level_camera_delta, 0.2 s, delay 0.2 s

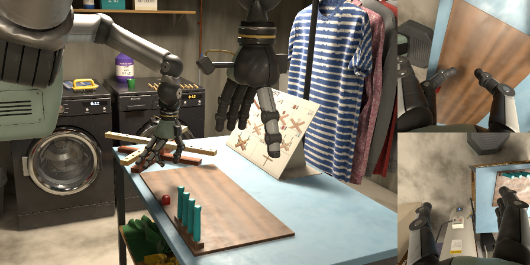R 92 201 667, 0 100 0, -37 0 93, 126, tips 0 -75 145, 23 74 147, 0 74 147, -23 74 147. L -91 491 1290, -2 100 1, 77 1 64, 34, tips 0 30 145, 23 -101 131, 0 -22 146, -23 -102 129. Base. Camera 580, 1 29 96, 100 -2 0

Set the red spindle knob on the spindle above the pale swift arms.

R500500500500500500500 L502510435499514499502t500497500i500498498m500497501r500499500 B500500500
